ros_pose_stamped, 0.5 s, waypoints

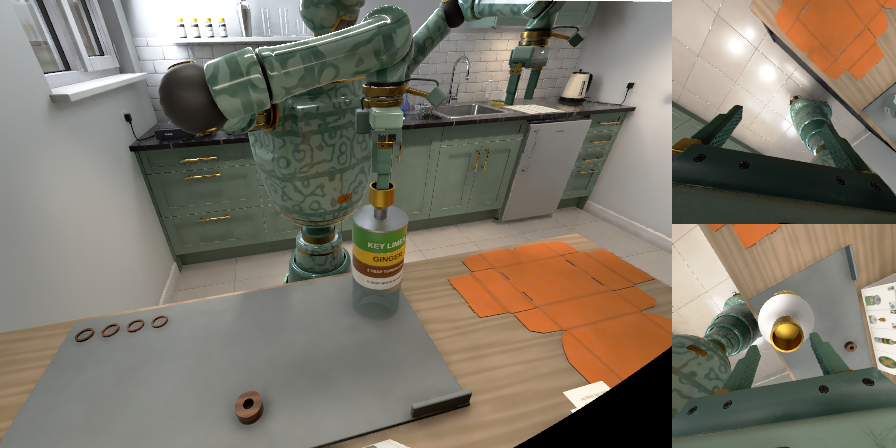R 425 -156 1157, 1 1 -100, 77 -64 0, 70. L 424 393 1232, 0 0 -100, 0 -100 0, 110. Base. Camera 781 -557 1366, -66 55 -51, 64 77 -2
right_pose: {position: {x: 0.4246, y: -0.1557, z: 1.1571}, orientation: {x: -0.905, y: -0.426, z: -0.004, w: 0.003}}
right_gripper: {position: 0.0698}
left_pose: {position: {x: 0.4239, y: 0.3929, z: 1.2317}, orientation: {x: -1.000, y: 0.000, z: -0.001, w: 0.001}}
left_gripper: {position: 0.1100}
base: {forward: 0.0000, left: 0.0000, turn_left: 0.000}

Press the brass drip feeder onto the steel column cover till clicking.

right_pose: {position: {x: 0.3377, y: -0.1767, z: 1.1690}, orientation: {x: -0.905, y: -0.426, z: -0.004, w: 0.003}}
left_pose: {position: {x: 0.4241, y: 0.3925, z: 1.2317}, orientation: {x: -1.000, y: 0.000, z: -0.001, w: 0.001}}
base: {forward: 0.0000, left: 0.0001, turn_left: 0.000}
